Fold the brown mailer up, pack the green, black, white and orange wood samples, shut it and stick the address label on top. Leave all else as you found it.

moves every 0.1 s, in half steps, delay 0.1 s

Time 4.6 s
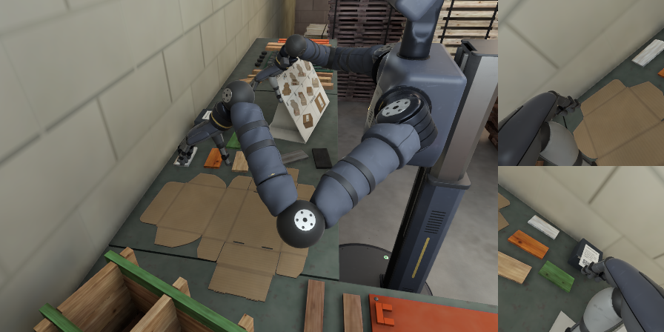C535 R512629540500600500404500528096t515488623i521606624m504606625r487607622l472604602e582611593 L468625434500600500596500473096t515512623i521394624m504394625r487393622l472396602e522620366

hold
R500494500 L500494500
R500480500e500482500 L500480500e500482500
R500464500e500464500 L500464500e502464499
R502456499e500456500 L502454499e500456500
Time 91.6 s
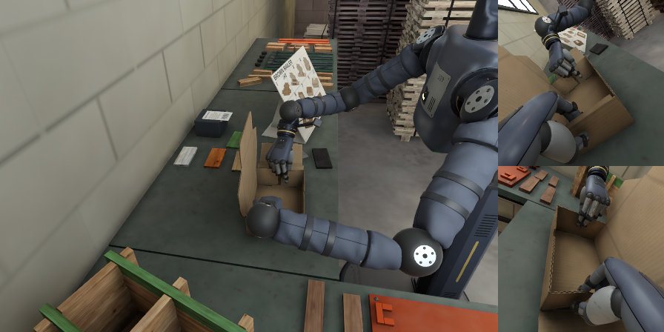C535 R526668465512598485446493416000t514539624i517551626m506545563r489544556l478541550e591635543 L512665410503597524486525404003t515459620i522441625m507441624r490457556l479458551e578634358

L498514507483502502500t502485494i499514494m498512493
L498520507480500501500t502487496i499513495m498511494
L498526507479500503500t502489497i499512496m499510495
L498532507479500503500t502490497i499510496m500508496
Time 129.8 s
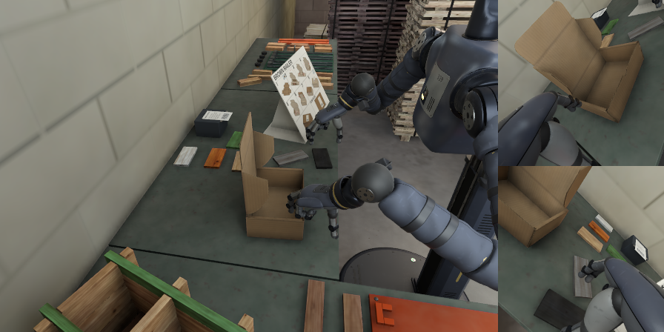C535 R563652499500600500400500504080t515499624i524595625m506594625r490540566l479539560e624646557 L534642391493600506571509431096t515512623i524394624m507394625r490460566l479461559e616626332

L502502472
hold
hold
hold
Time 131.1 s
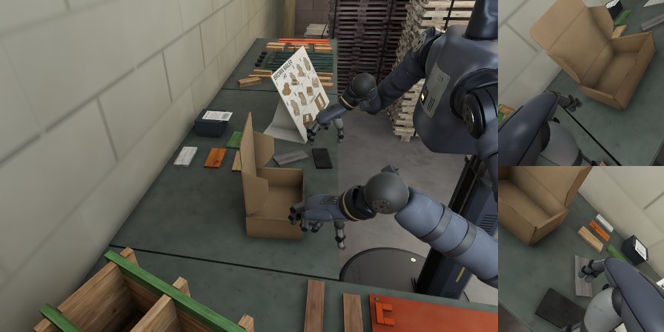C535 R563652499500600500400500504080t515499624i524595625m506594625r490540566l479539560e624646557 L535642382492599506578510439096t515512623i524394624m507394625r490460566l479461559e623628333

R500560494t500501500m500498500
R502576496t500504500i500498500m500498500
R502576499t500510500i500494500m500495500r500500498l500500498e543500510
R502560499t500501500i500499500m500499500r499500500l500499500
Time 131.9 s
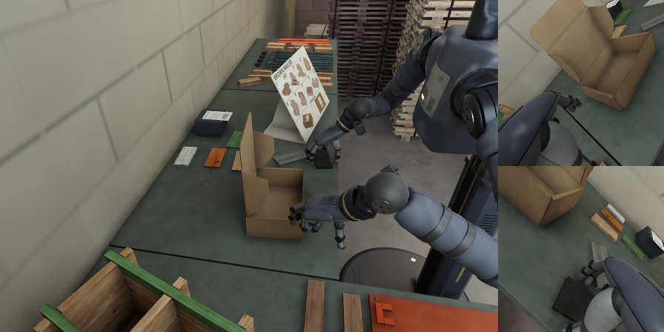C535 R563673498500600500400500504072t515504625i523591625m506590625r490540566l479539560e636647558 L535642381492599506578510439096t515512623i524394624m507394625r490460566l479461559e623628333

Rt500503500i500498500m500497501
Rt500505500i500495500m500495501
hold
R503512500i500495500m500495500
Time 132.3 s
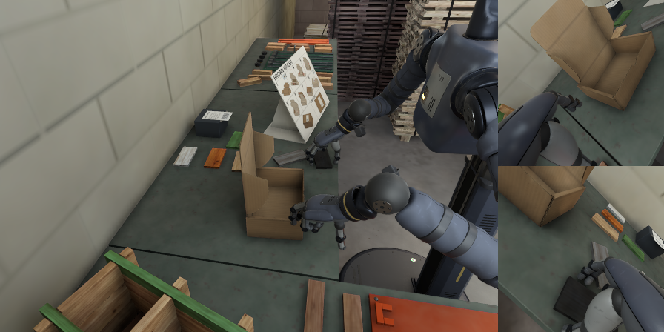C535 R563674498499600500400499504072t515502624i524589625m506589625r490540566l479539560e636647558 L535642381492599506578510439096t515512623i524394624m507394625r490460566l479461559e623628333

Rt500506500i500495500
Rt500506500i500495500m500495500
Rt501502500m500495500
Ri500495500
Ri500495500m500495500
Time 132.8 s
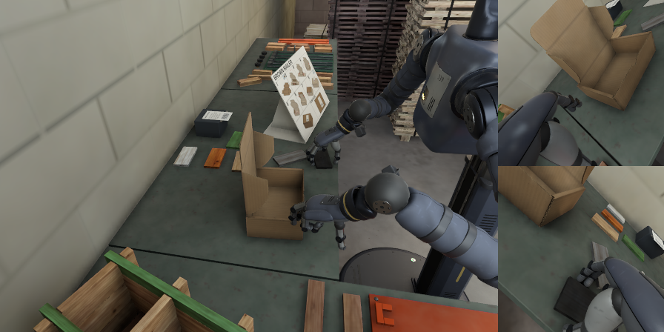C535 R563674497499600500400499504067t514503624i524585625m506585625r490540566l479539560e636647558 L535642381492599506578510439096t515512623i524394624m507394625r490460566l479461559e623628333

R503512500500500497500i500495500m500496501
Rm500496501
Ri500499500m500496500
Rm500495500
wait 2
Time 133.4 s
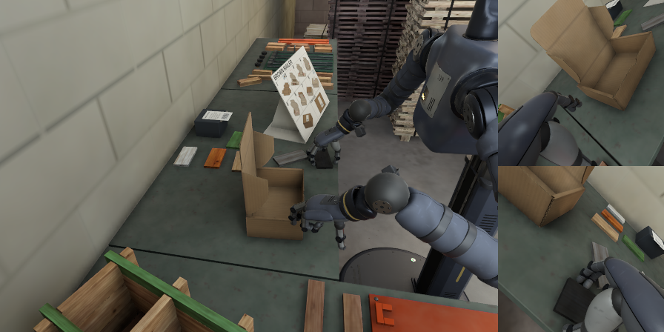C535 R563674497499600500400499504064t514503624i524583625m506580625r490540566l479539560e636647558 L535642381492599506578510439096t515512623i524394624m507394625r490460566l479461559e623628333

Rm500496500
hold
Rm500496501
Rm500496501
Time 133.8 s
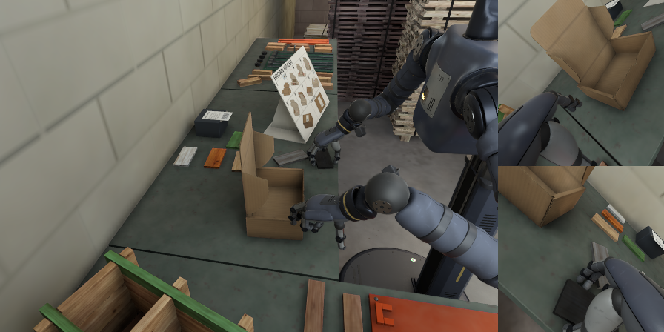C535 R563674497499600500400499503063t514503624i524584625m506578625r490540566l479539560e636647558 L535642381492599506578510439096t515512623i524394624m507394625r490460566l479461559e623628333

hold
Rm500496500
Rm500495500
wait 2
Rm500496500
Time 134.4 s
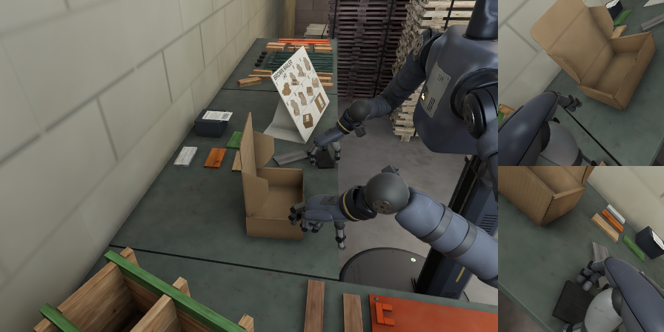C535 R563674497499600500400499503062t514503624i524584625m506576625r490540566l479539560e636647558 L535642381492599506578510439096t515512623i524394624m507394625r490460566l479461559e623628333

hold
Rm500496500
hold
Rt501506500i500498500m500500501
Rt501513500i500495500m500497499r500500498l500500498
Rt501520500i499492500m500494499r500500497l501500497
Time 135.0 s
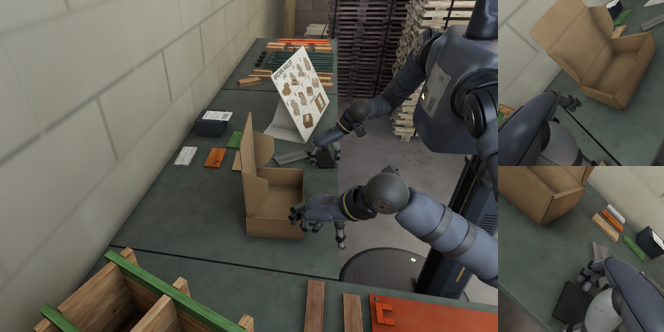C535 R563674497499600500400499503060t514504624i524584625m506574625r490540566l479539560e636647558 L535642381492599506578510439096t515512623i524394624m507394625r490460566l479461559e623628333

Rt501521499i499490499m500492498
R501512502t501520499i499490499m500490498r500500497l501501497
Rt501520499m500488498r500500497
Rt501521498i500498500l500500498
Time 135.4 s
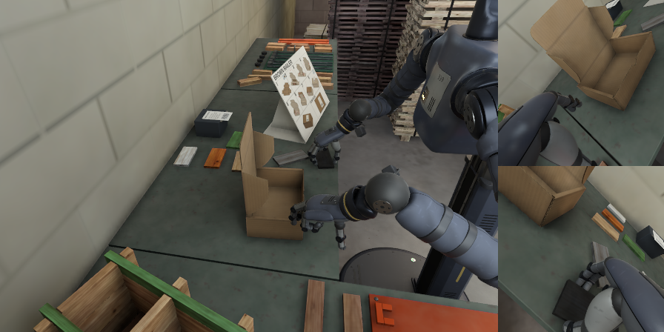C535 R563674497500600500400500503053t515508624i523576624m506575625r490540563l479540556e636647558 L535642381492599506578510439096t515512623i524394624m507394625r490460566l479461559e623628333

Rm500489498r500500497l500500498 L498500501
hold
R501510502r500500497l500501498
R501480502
R500438500
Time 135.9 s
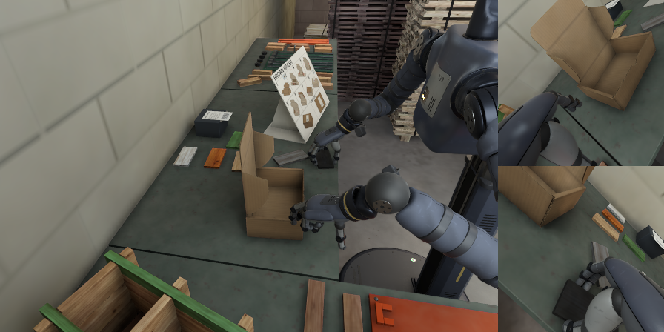C535 R563674497500600500400500503053t515508624i523576625m506575625r491540559l479540554e636647558 L535642381492599506578510439096t515512623i524394624m507394625r490460566l479461559e623628333

R491414487500498500500t499518499i500496500m499484496r499501499l500501498
R487416469e420504466
R477432449500494500500
R468454430500492500500t499519498r500501499
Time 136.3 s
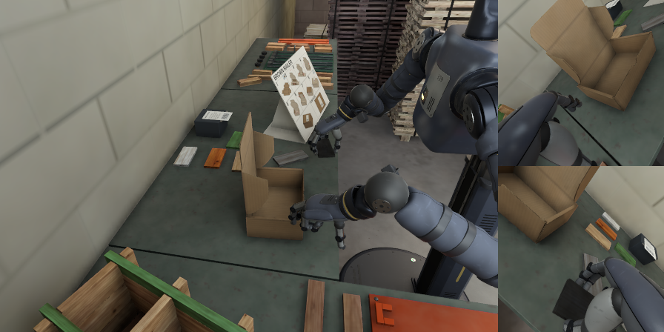C535 R562661496500600500400500503052t515509624i523577625m506576626r490540558l479541552e625648554 L535642382492599506578510439096t515512623i524394624m507394625r490460566l479461559e623628333

R465472419500492500500
R462480416500490500500
R462484416500490500500t499520498r500502499
R462484416500492500500e426474448
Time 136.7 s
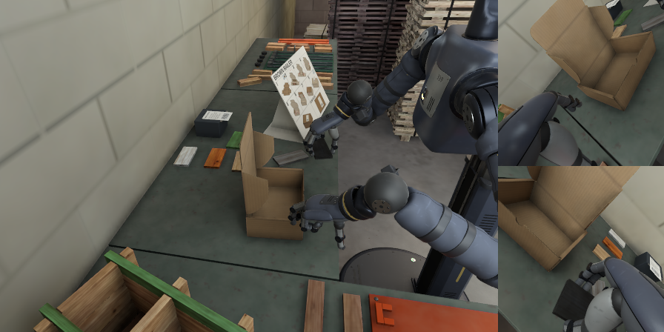C535 R554651477500600500400500496052t515508624i523576625m506575626r490541557l478541551e607649538 L535642382492599506578510439096t515512623i524394624m507394625r490460566l479461559e623627333

R462484416500492500500e414452471
R461484418498490501500e414438477
R462484416497490500500e420434474
R464484418499492498500e424430467
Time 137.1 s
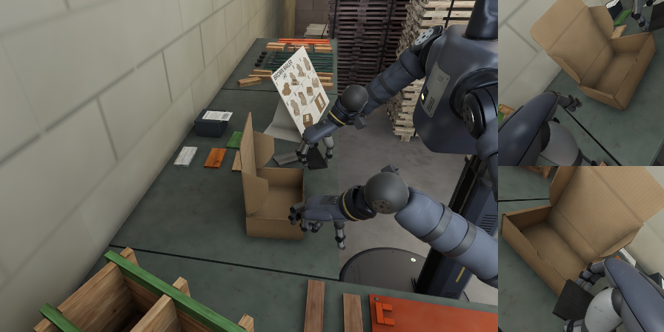C535 R546647458500600501401500489052t515508624i523576625m506575626r490543556l478541551e589640528 L535642382492599506578510439096t515512623i524394624m507394625r490460566l479461559e623628333

R464484418500492500500e442442455
R464484418498490501500e459456446
R476490444e474470464
R491496481
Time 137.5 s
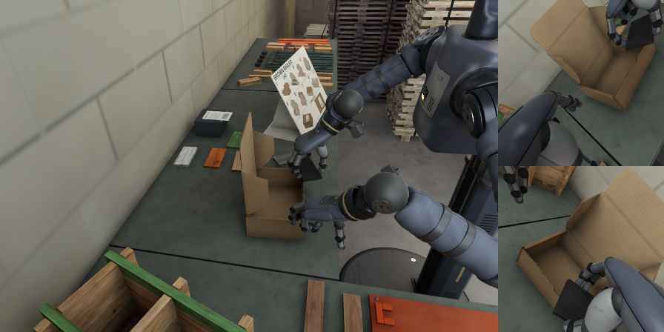C535 R538644440500600501402501482052t515509624i523576625m506575626r490543556l478541551e576627518 L535642381492599506578510439096t515512623i524394624m507394625r490460566l479461559e623627333

hold
hold
hold
hold
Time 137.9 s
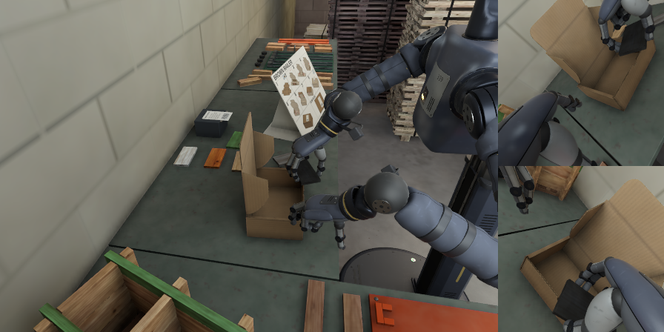C535 R536643438500600500402500481052t515509624i523576625m506575626r490543556l478541551e575625516 L535642382492599506578510439096t515512623i524394624m507394625r490460566l479461559e623628333

R463506487e480466501
R425512477e462434499
R415522475e461426491
R424538476e471438488
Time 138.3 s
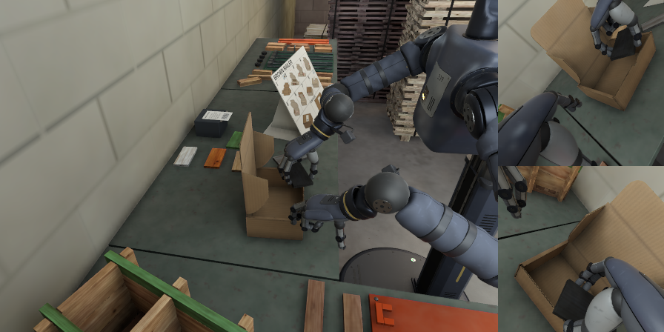C535 R529645435500600500402500481052t515509624i523576625m506575626r490543556l478541551e570618516 L535642382492599506578510439096t515512623i524394624m507394625r490460566l479461559e623628333

R450560485t498519498i501498500m500485495e483460493
R475578492e499496496
R490590501e510528494
R498588501e516538494
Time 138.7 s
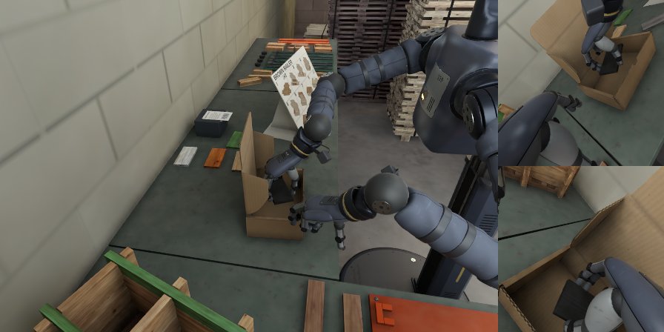C535 R517657431500600501402500481052t514509624i524576625m506575626r490543556l478541551e567610513 L535642381492599506578510439096t515512623i524394624m507394625r490460566l479461559e623628333

R500560500
R500530500
R500516500
R500514500t500515499m500489497
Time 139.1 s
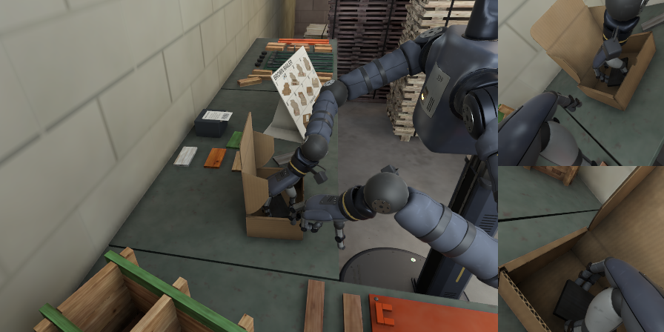C535 R517671431500600500402500481052t514509624i524576625m506575626r490543556l478541551e569616512 L535642381492599506578510439096t515512623i524394624m507394625r490460566l479461559e623628333

Rt500505500i500499500m500496499
R501504502t500499500i500501500m500501500
Rt500498500i500502500m500502500
Rt500497500i500504500m500503500
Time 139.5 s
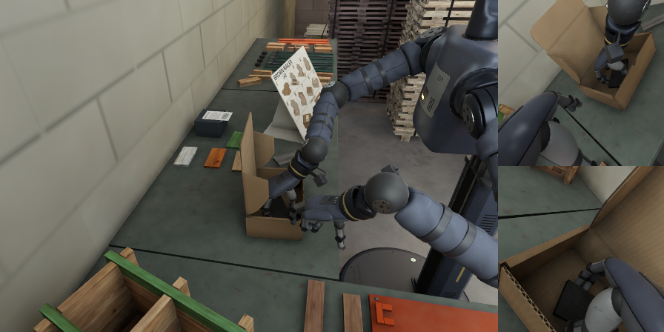C535 R516673431500600500402500481054t514507624i524576625m506576626r490543556l478541551e570617512 L535642382492599506578510439096t515512623i524394624m507394625r490460566l479461559e623628333

R500502500t500497500i500505500m500505500
Rt500494500i500510500m500514500r500498504l500500503
Rt501497500m500515500r500499503l500499503
Rt501501500i499507500m500514500r500498507l501498506
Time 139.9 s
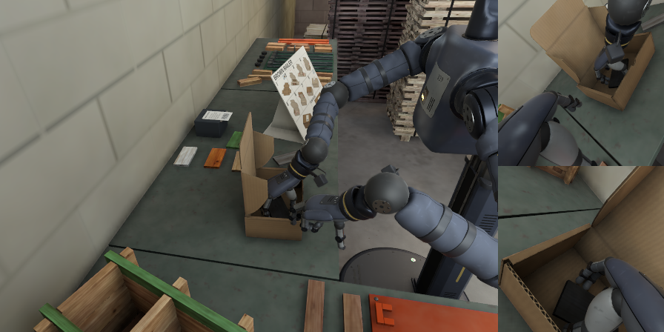C535 R517673431500600500402500481063t514503624i524582625m506581625r490543557l478541551e570617512 L535642382492599506578510439096t515512623i524394624m507394625r490460566l479461559e623628333

Rt501504500i499502500m500509500r500500504l500499504
Rr500500504l500500503
Rm500502500r500500502l500500502
Rr500500502
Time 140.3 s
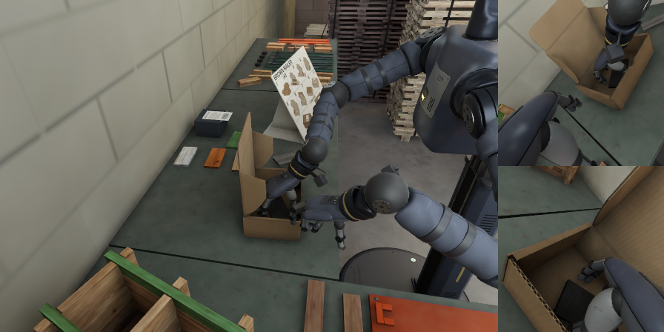C535 R517673431500600500402500481072t515504624i523589625m506594625r490541563l478540557e570617512 L535642382492599506578510439096t515512623i524394624m507394625r490460566l479461559e623628333

Rm500498500
Rm500497500r500499501l500500501
Rm500496500r500499501
Rm501496500
Rm501496501r500500501
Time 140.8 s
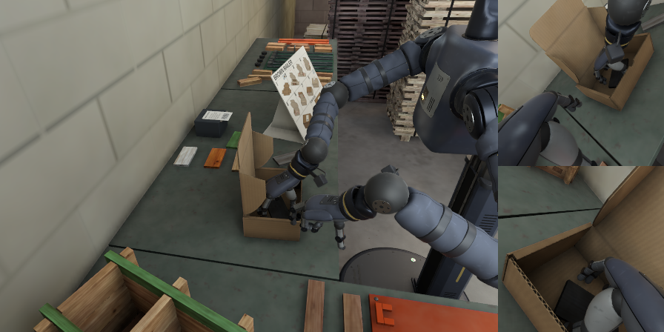C535 R516673431500600500402500481070t515505624i523588625m506592625r490540565l478540559e570617512 L535642382492599506578510439096t515512623i524394624m507394625r490460566l479461559e623628333

Rm500496501l501499501
hold
Rm500497500
R503496503t500495500i500505500m500503500
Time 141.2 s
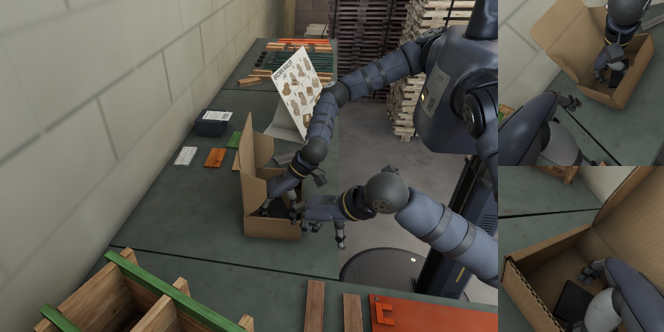C535 R516673431500600500402500481068t515505624i523588625m506588625r490540566l479539560e570617512 L535642382492599506578510439096t515512623i524394624m507394625r490460566l479461559e623628333

R503460516t500491500i500510500m500510500
R504420529t500491500
R506402534e484454543
R514404535e487454543
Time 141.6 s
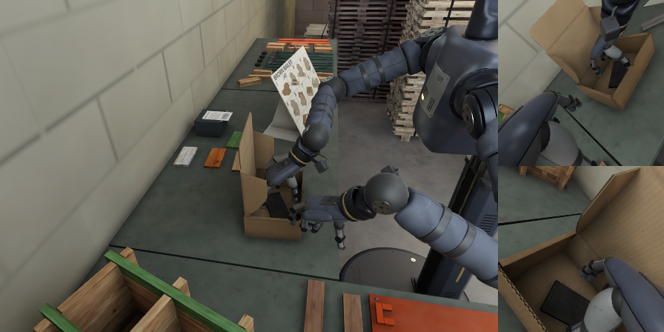C535 R517662435500600500402500481086t515496624i523598626m507597626r490540566l479539560e568614516 L535642381492599506578510439096t515512623i524394624m507394625r490460566l479461559e623628333

R535418541e493464551
R556438547
R571458552
R579474558
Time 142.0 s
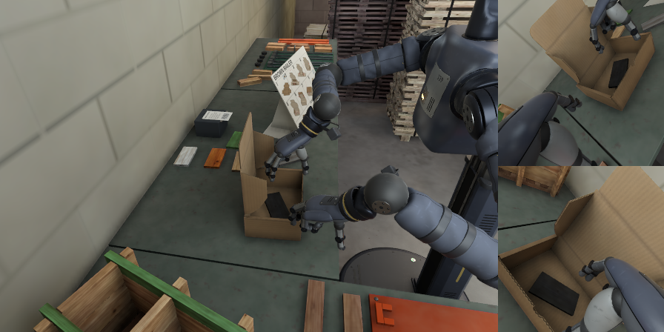C535 R526645445500600500402500481088t515495624i523598625m507598625r490540566l479539560e567606527 L535642381492599506578510439096t515512623i524394624m507394625r490460566l479461559e623628333

R573486569500504497500
R564492580500508497500e529500573
R558498585502512499500e533500572
R553502589502516499500e539502572
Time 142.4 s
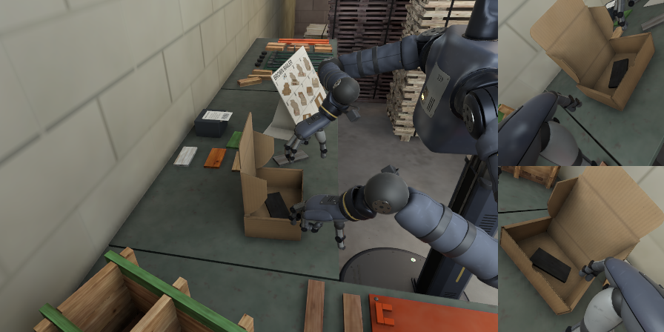C535 R542642461500600500401500485088t515495624i523598625m507598625r490540566l479539560e572606543 L535642382492599506578510439096t515512623i524394624m507394625r490460566l479461559e623628333

R549504590502520499500e544502573
R540502592502520499500
R507506591502520499500
R472510587502518499500
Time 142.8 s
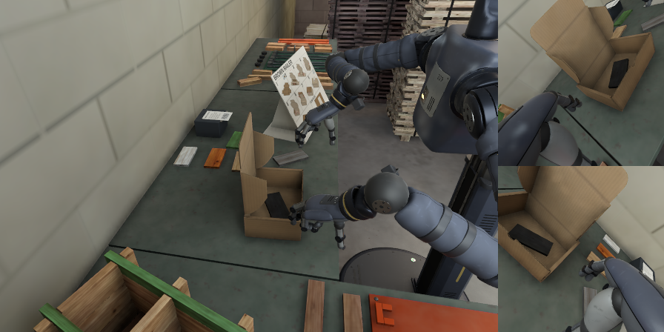C535 R551642481500600500400500500088t515495624i523598625m507598625r490540566l479539560e582606559 L535642382492599506578510439096t515512623i524394624m507394625r490460566l479461559e623627333

R442512577502518499500
R423512564502520499500
R416512559502520499500e506486513
R415512558502518499500
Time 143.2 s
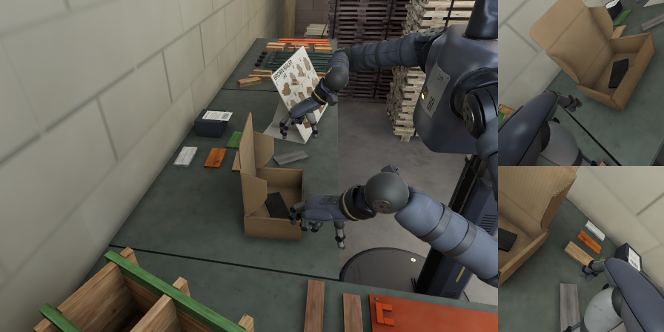C535 R537645497501600501401501514088t515495624i523598625m507598625r490540566l479539560e590605569 L535642382492599506578510439096t515512623i524394624m507394625r490460566l479461559e623627333

R416510559501518502500
R418510558501518502500
R418512558501518502500
R415512558501520502500e483494486
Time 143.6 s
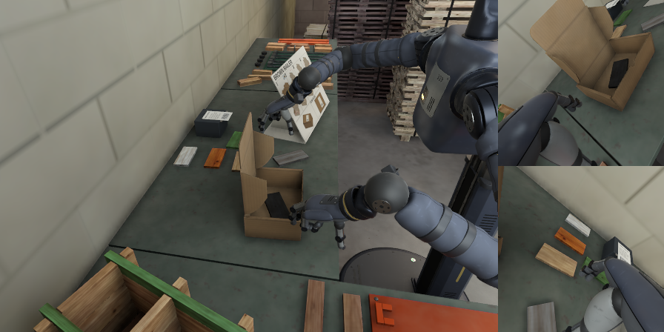C535 R518647510502600502404501528088t515495624i523598625m507598625r490540566l479539560e589603569 L535642382492599506578510439096t515512623i524394624m507394625r490460566l479461559e623628333

R415512558501520502500e479492481
R418510558501518502500e478498477
R418510558501518502500e472498471
R415512558501518502500e467494465
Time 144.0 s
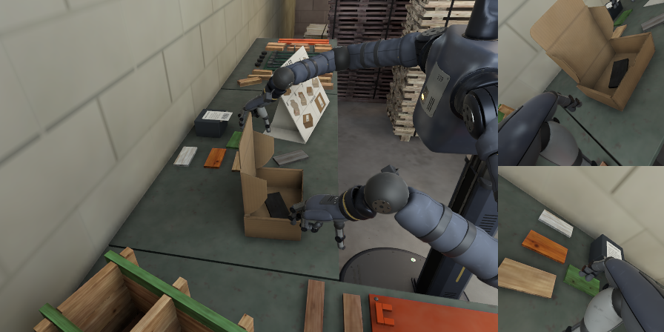C535 R500650524502600502409501542088t515495624i523598625m507598625r490540566l479539560e585602565 L535642382492599506578510439096t515512623i524394624m507394625r490460566l479461559e623627333

R416512556501518502500
R422510551501518502500
R452506531501512502500
hold
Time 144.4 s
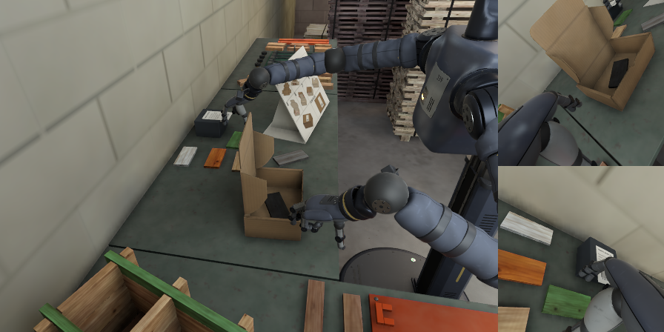C535 R483652535503600502416501554088t515495624i523598625m507598625r490540566l479539560e577601556 L535642382492599506578510439096t515512623i524394624m507394625r490460566l479461559e623628333

R500498500
hold
R500506500t500503500i500497500m500497500
R497536500t500504501i500498500m500498500l500500499
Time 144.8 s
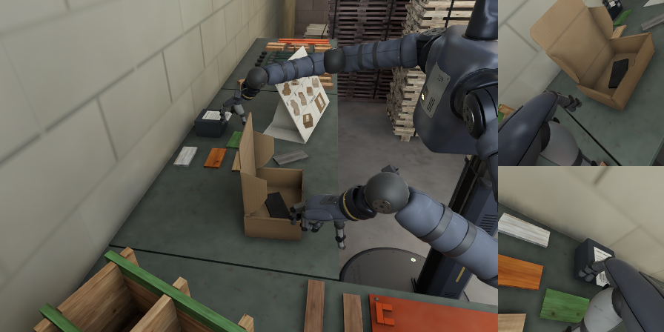C535 R482652536502600502416500554088t515495624i523598625m507598625r490540566l479539560e576601554 L535642382492599506578510439096t515512623i524394624m507394625r490460566l479461559e623628333

R494566500t500502500i500498500m500497500
R496578501500502500500t500505501i500498501m500497500r500500499
R496574501t500500499i500499500m500499500r499500500
R500556500t500503500i500497500m500498500
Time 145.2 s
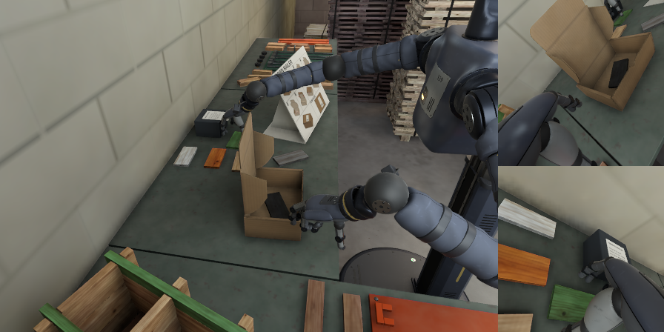C535 R481666536503600502416501555080t515500625i523595626m506594625r490540566l479539559e576606551 L535642382492599506578510439096t515512623i524394624m507394625r490460566l479461559e623628333

R500534500t500498499i500500499m500501500l500500501e501508492
R500524500
R500522500r501500500
R501514502
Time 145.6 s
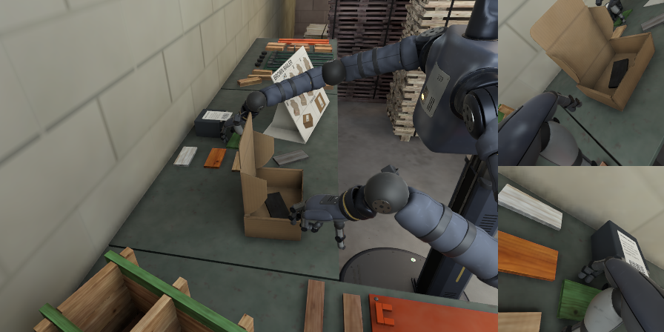C535 R481674536502600503416500555080t515499624i523594625m506594625r489540566l478539560e576610548 L535642382492599506578510439096t515512623i524394624m507394625r490460566l479461559e623628333

R503512500
Rt500506500i500494500m500494500
hold
Ri500494500
Rt500507501i500493501m500495501
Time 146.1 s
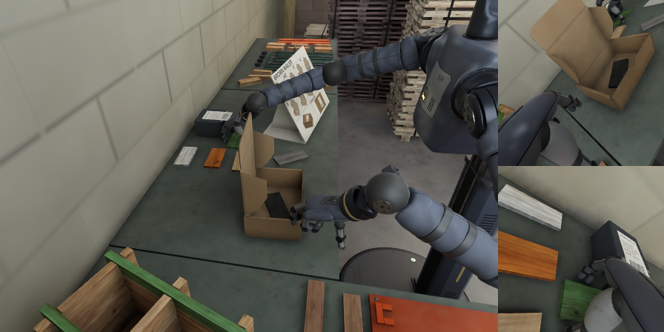C535 R481674536501600503416499555077t515500624i523592625m506592625r491540566l479539560e576610548 L535642381492599506578510439096t515512623i524394624m507394625r490460566l479461559e623628333

Rt500507501m500495501
Ri500493500
Ri500495500m500495500
Ri500495500m500495500
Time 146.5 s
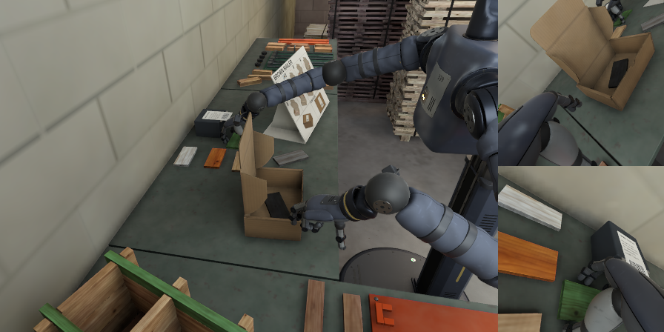C535 R480674536501600503416499555070t514503625i523588625m506588625r491540566l479539560e576610548 L535642381492599506578510439096t515512623i524394624m507394625r490460566l479461559e623628333

Ri500495500
Rm500495500
Rt501499500m500495500
Ri500494500m500495500
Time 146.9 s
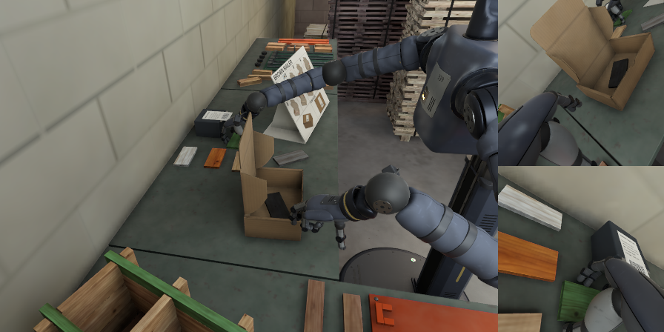C535 R480674536501600502416500555066t514504625i523585625m506585625r491540566l479539560e576610548 L535642381492599506578510439096t515512623i524394624m507394625r490460566l479461559e623628333

Rm500495500
Rm500495500
Rm500495500
Ri500495500m500501500
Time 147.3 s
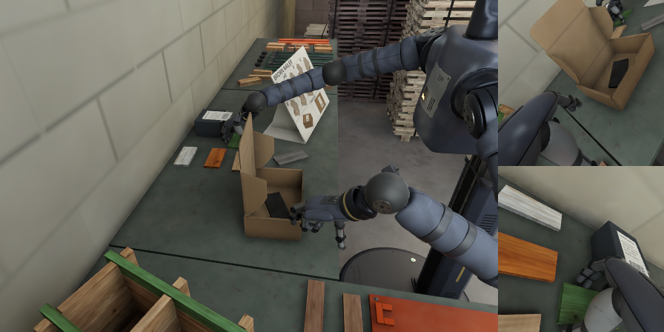C535 R480674536501600503416499555065t515502624i524584625m506580625r491540566l479539560e576610548 L535642381492599506578510439096t515512623i524394624m507394625r490460566l479461559e623628333

Ri500495500m500501500
Rt500503500i500498500m500499500
Rt501509500i500495500m500495499r500500498l500501498
Rt501516500i499492500m500492499r500500497l501500497
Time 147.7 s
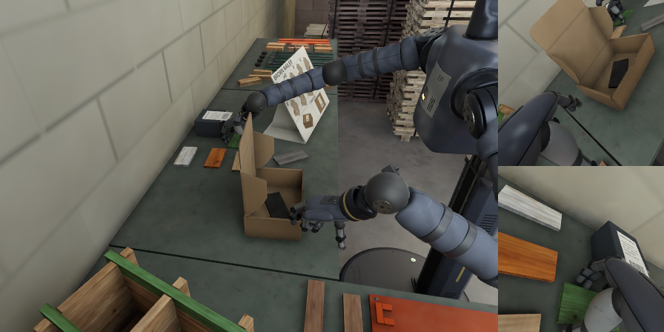C535 R480674536501600503416499555064t515503624i524584625m506580625r491540566l479539560e576610548 L535642381492599506578510439096t515512623i524394624m507394625r490460566l479461559e623628333

Rt501518500i499490500m500491499l501500497
Rt501518499i499488499m500491498r500500497l501501497
Rt501517499m500489498r499500497l501500497
Rt501518498m500487497l500500498
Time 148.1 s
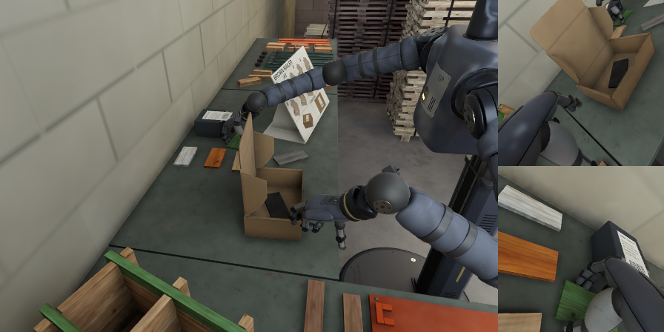C535 R481674536501600502416500555055t515508625i523578625m506578625r491540563l479539557e576610548 L535642381492599506578510439096t515512623i524394624m507394625r490460566l479461559e623628333

Rm500486497r500500497l500500498
R503488500
R503444500t500518499i500496500r500501497l500501498
R509408492
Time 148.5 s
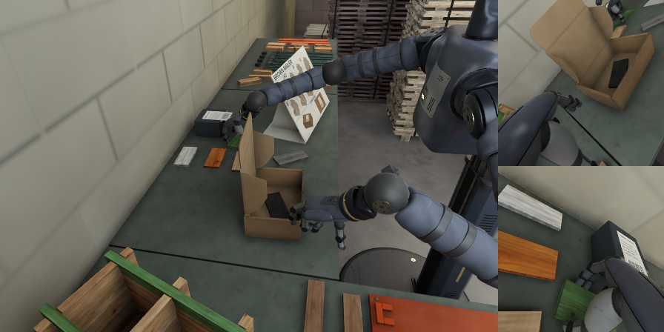C535 R481672536502600502416500555053t516508624i523575625m507577625r490540559l479540554e576610548 L535642382492599506578510439096t515512623i524394624m507394625r490460566l479461559e623628333

R529406475e507462536
R550428457500496500500t499519499r500501498l500501498
R567456440500492500500
R576478432502488499500
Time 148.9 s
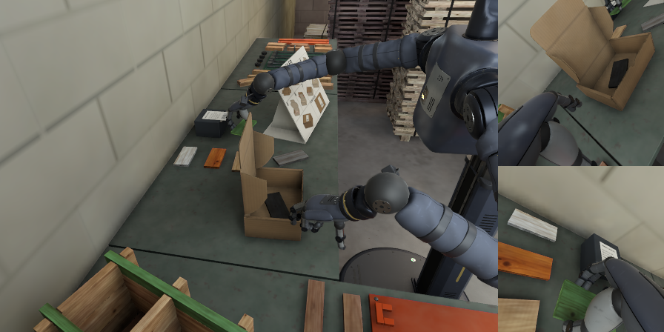C535 R489654529501600503415500553053t516508625i523575625m507577626r490541557l478541552e578603556 L535642381492599506578510439096t515512623i524394624m507394625r490460566l479461559e623628333

R582486429500482497500t498519498r499502499l500501500
R583488428499480498500e520502523
R583488428499480498500e514500517
R583488428500478497500e509502511
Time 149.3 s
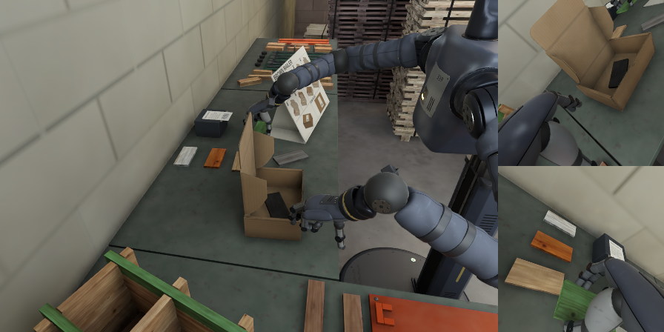C535 R507650514501600503409499542053t515508625i523575625m507577626r490543556l478542551e583604562 L535642382492599506578510439096t515512623i524394624m507394625r490460566l479461559e623627333

R583488428500478497500e504502505
R582488429499480498500
R582488429500480500500
R581488425502478499500
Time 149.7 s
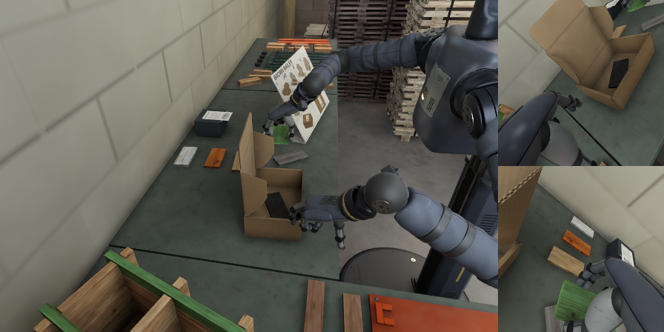C535 R525647498500600503404500527053t514508625i523575625m507577626r489543556l478542551e584605563 L535642382492599506578510439096t515512623i524394624m507394625r490460566l479461559e623628333

R575488422500478497500
R560490414499478498500e470504460
R540492405499480498500e459502440
R519494399500480500500e456504427
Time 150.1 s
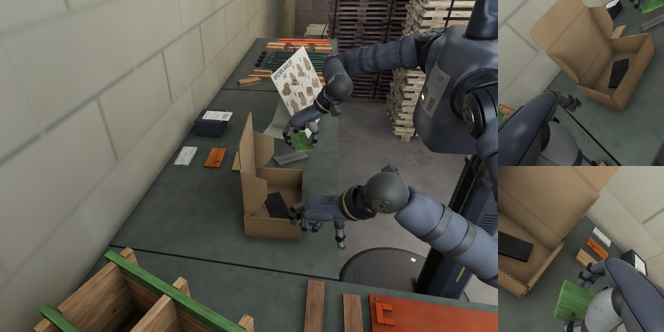C535 R540645480500600503401500510053t514508625i523575625m507577626r489543556l478542551e580607557 L535642382492599506578510439096t515512623i524394624m507394625r490460566l479461559e623628333

R501496397500478500500e458502420
R489496396499478498500e462498419
R488496397499480498500e466494418
R489496399500480500500
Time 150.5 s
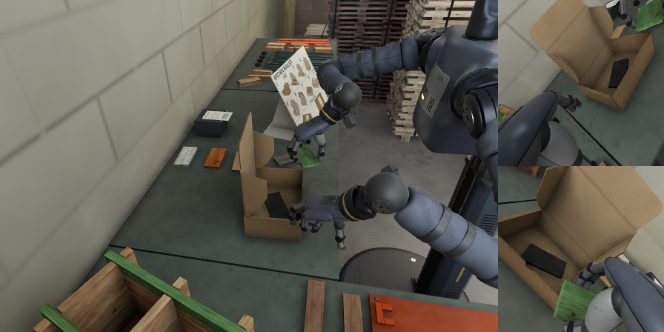C535 R540644457500600503400500494053t514508625i523575625m507577626r489543556l478542551e571607539 L535642382492599506578510439096t515512623i524394624m507394625r490460566l479461559e623628333

R489496399500478500500
R492498423498484501500
R497498466498492501500
Rt500518498m499486496
